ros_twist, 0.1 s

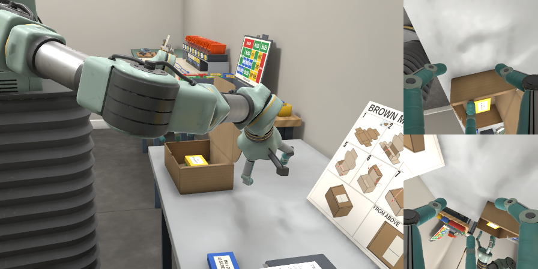R 573 -275 135, 40 58 -71, -88 47 -10, 92, tips 0 -54 147, 47 27 147, -47 27 147. L 502 151 81, 11 -26 -96, 96 27 4, 93, tips 0 54 146, 47 -27 147, -47 -27 146. Base. Camera 103 -1077 478, 35 89 -29, 93 -36 2

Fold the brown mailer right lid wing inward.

right_twist: {linear: {x: 0.160, y: 0.182, z: -0.061}, angular: {x: -0.05, y: -0.04, z: -0.05}}
right_gripper: {position: 0.092}
right_thumb: {thumb_x: 0.000, thumb_y: 0.000, thumb_z: 0.000}
right_index: {index_x: 0.000, index_y: 0.000, index_z: 0.000}
right_middle: {middle_x: 0.000, middle_y: 0.000, middle_z: 0.000}
left_twist: {linear: {x: -0.007, y: 0.001, z: -0.013}, angular: {x: 0.00, y: 0.00, z: 0.00}}
left_gripper: {position: 0.093}
left_thumb: {thumb_x: 0.000, thumb_y: 0.000, thumb_z: 0.000}
left_index: {index_x: 0.000, index_y: 0.000, index_z: 0.000}
left_middle: {middle_x: 0.000, middle_y: 0.000, middle_z: 0.000}
cmd_vel: {linear: {x: 0.000, y: 0.000}, angular: {z: 0.00}}
